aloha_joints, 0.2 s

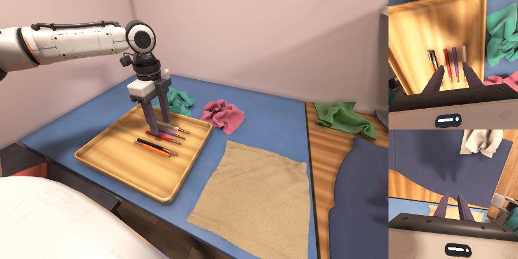R joints 119 40 -108 96 112 -90 -44, 467 -199 110, 0 0 -100, -99 -12 0, 28. L joints 120 68 -116 105 104 -88 -49, 430 356 51, 1 -5 -100, 99 12 0, 58. Torso joints 203. Base. Head 32 42. Camera 141 44 398, 63 39 -67, 53 -85 0
[2.103, 1.188, -2.024, 1.829, 1.809, -1.531, -0.854, 0.46, 2.081, 0.699, -1.879, 1.684, 1.953, -1.564, -0.769, 0.22, 0.203, 0.000, 0.000, 0.000, 0.558, 0.733]

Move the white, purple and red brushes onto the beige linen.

[2.083, 1.145, -2.032, 1.811, 1.783, -1.527, -0.835, 0.68, 2.081, 0.700, -1.879, 1.683, 1.953, -1.564, -0.770, 0.22, 0.203, 0.000, 0.000, 0.000, 0.561, 0.733]
